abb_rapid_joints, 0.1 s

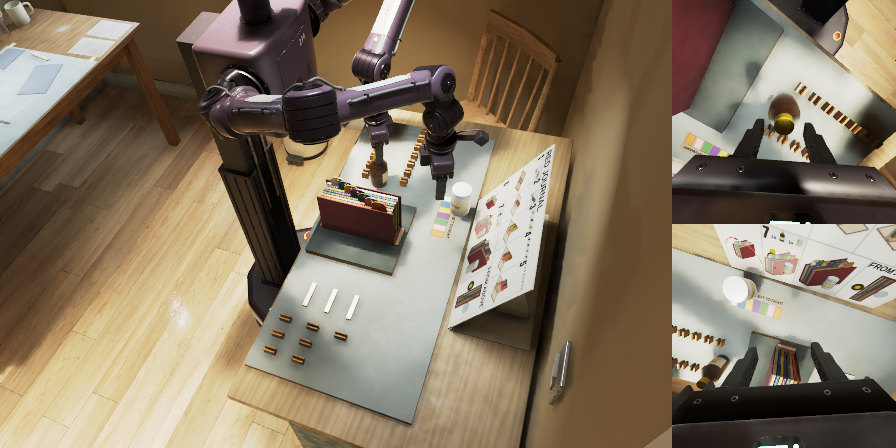R joints 118 21 -119 91 -71 25 -44, 517 -99 242, 0 0 -100, 38 -93 0, 70. L joints 115 16 -124 130 -55 3 -133, 306 59 141, 0 0 -100, -50 87 0, 51. Torso joints 822. Base. Camera 689 -930 1185, -30 54 -79, 92 37 -10
T_ROB_R: MoveAbsJ [117.7,20.9,-119.2,91.5,-70.6,25.1,-43.9], vmax, fine, tool0;
T_ROB_R: g_MoveTo 69.5;
T_ROB_L: MoveAbsJ [115.0,16.0,-123.5,129.7,-55.3,2.9,-132.6], vmax, fine, tool0;
T_ROB_L: g_MoveTo 51.1;
Set_torso [822.4];
Set_base [0.0,0.0,0.0];

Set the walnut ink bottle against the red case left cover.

T_ROB_R: MoveAbsJ [117.7,20.9,-119.2,91.5,-70.6,25.1,-43.8], vmax, fine, tool0;
T_ROB_L: MoveAbsJ [113.0,15.3,-125.0,128.7,-54.5,0.7,-133.2], vmax, fine, tool0;
